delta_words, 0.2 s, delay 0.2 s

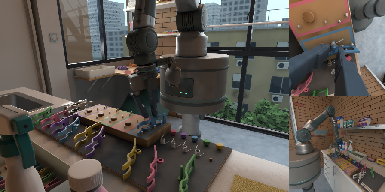R 22 255 638, 12 99 4, 94 -12 33, 18. Base. Camera 347, -1 28 96, 100 3 0

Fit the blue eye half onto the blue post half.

R left 31 up 22 away 9 cw 1 tipleft 1 close 3 B500500500
